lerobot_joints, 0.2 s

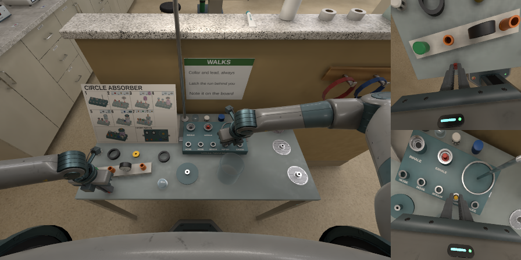R joints 71 39 -105 118 -132 70 -105, 524 -145 71, 25 7 -96, 26 -97 0, 16. L joints 45 73 -92 130 -132 67 -113, 323 375 22, -1 0 -100, 0 -100 0, 11. Torso joints 835. Base. Head 0 55. Camera 127 1 750, 57 0 -82, 0 -100 0
{"right_j1.pos": 70.5, "right_j2.pos": 38.6, "right_j3.pos": -104.7, "right_j4.pos": 118.4, "right_j5.pos": -132.5, "right_j6.pos": 69.9, "right_j7.pos": -104.9, "right_grip.pos": 12, "left_j1.pos": 44.7, "left_j2.pos": 72.7, "left_j3.pos": -92.0, "left_j4.pos": 130.0, "left_j5.pos": -132.0, "left_j6.pos": 66.6, "left_j7.pos": -113.2, "left_grip.pos": 9, "t1.pos": 835.5, "forward.pos": 0.0, "left.pos": 0.0, "turn_left.pos": 0.0, "pan.pos": 0.1, "tilt.pos": 55.0}

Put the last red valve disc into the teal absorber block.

{"right_j1.pos": 70.4, "right_j2.pos": 38.4, "right_j3.pos": -104.5, "right_j4.pos": 118.2, "right_j5.pos": -132.4, "right_j6.pos": 70.2, "right_j7.pos": -104.2, "right_grip.pos": 22, "left_j1.pos": 47.2, "left_j2.pos": 71.6, "left_j3.pos": -90.4, "left_j4.pos": 133.3, "left_j5.pos": -129.5, "left_j6.pos": 71.3, "left_j7.pos": -111.4, "left_grip.pos": 7, "t1.pos": 835.5, "forward.pos": -0.1, "left.pos": 0.1, "turn_left.pos": 0.0, "pan.pos": 0.1, "tilt.pos": 55.0}
